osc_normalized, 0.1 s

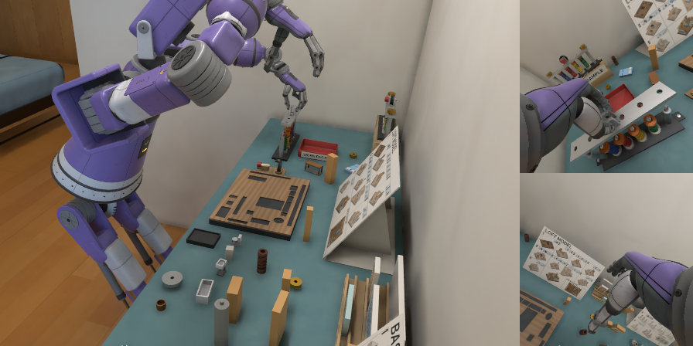R 463 -25 1304, 0 0 -100, 100 0 0, 96, tips 15 -12 123, 21 106 124, 4 106 125, -13 107 122. L 363 617 981, 0 -1 -100, -100 1 0, 19, tips 15 -30 124, 24 -65 125, 6 -64 124, -10 -44 55. Base. Camera 642 -1011 1552, -21 86 -47, 96 27 6

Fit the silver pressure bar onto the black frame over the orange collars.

[0.000, 0.000, 0.000, 0.000, 0.000, 0.000, -1.00, 0.000, 0.000, 0.000, 0.000, 0.000, 0.000, 0.000, 0.000, 0.000, 0.000, 0.000, 0.000, -0.015, 0.001, -0.030, 0.007, -0.028, -0.014, 0.91, 0.000, 0.000, 0.000, 0.000, 0.000, 0.000, 0.000, 0.000, 0.000, 0.000, 0.000, 0.000, 0.000, 0.000, 0.000]
